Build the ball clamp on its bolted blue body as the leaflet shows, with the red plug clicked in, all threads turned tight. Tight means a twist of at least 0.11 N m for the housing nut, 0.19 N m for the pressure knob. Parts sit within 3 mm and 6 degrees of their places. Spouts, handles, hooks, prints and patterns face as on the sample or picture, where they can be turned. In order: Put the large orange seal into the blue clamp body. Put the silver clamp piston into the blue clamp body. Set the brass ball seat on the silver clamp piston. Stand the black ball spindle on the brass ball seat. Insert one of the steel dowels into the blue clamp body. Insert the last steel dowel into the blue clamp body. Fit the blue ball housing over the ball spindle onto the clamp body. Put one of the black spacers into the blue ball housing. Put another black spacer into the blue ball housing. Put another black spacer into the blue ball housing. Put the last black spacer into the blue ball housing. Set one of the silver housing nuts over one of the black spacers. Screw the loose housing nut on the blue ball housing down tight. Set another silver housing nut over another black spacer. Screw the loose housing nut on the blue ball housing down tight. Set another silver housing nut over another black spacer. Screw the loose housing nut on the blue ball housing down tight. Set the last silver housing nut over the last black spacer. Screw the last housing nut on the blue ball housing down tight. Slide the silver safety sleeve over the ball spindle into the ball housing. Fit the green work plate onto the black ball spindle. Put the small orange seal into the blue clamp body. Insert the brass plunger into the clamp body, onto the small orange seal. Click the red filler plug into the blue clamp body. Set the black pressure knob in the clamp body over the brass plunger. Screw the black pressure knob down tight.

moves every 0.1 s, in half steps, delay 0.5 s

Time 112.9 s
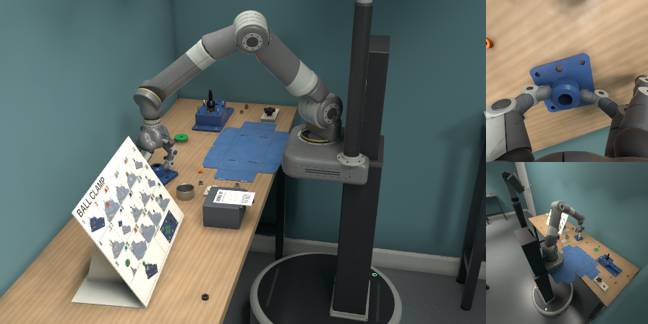C527 R424733686500600500428500431043t500463662i530620661m500529659r470620661e505609673

Ri500493504r500496502
Ri500493504r500495503
hold
R502484504i500495503r500495503
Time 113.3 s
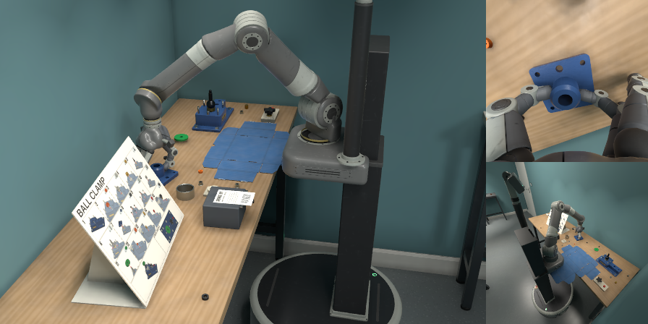C527 R424733686500600500428500431042t500463661i530611668m500529659r470611668e506609673

R502470508500502500500
R508458523500506500500
R517450547500514500500
R525452572500522500500e523476522
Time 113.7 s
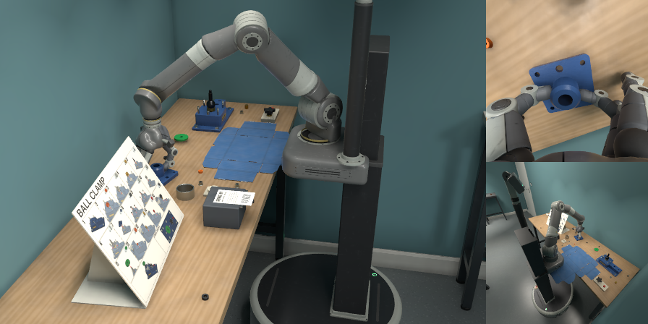C527 R424733686500600500428500431042t500463661i530602673m500529659r470604672e506609673

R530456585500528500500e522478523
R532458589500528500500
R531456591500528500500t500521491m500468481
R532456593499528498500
